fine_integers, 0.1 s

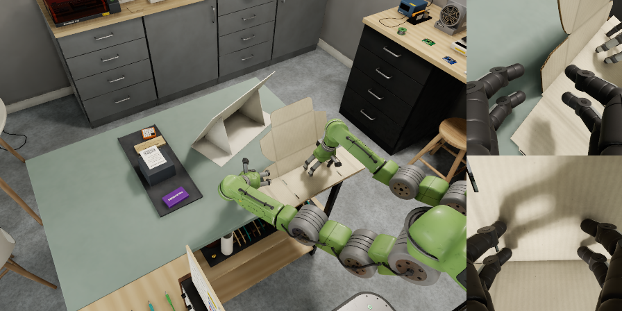R 638 -52 880, 14 1 -99, -2 100 1, 83, tips 19 -50 147, 18 49 146, -18 50 147, -18 -50 147. L 696 215 920, 32 -76 -57, -73 -58 36, 45, tips 19 31 147, 18 -30 147, -18 -31 147, -18 30 146. Base. Camera -27 791 2075, 57 -35 -75, -51 -86 1
63756,-5235,87992,-231,29964,161,8348,1871,-5008,14662,1842,4940,14649,-1842,4955,14680,-1842,-4987,14685,69582,21477,92015,21656,-8042,8320,4514,1853,3070,14677,1842,-3045,14692,-1842,-3088,14686,-1842,3044,14647,0,0,0

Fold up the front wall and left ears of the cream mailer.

63530,-5346,85814,-293,29952,14,9229,1826,-5046,14782,1842,5654,14754,-1842,5047,14663,-1842,-5017,14683,71671,17618,90836,21533,-7787,8404,4524,1853,2991,14674,1842,-2984,14691,-1842,-3056,14686,-1842,3074,14653,-12,-3,3
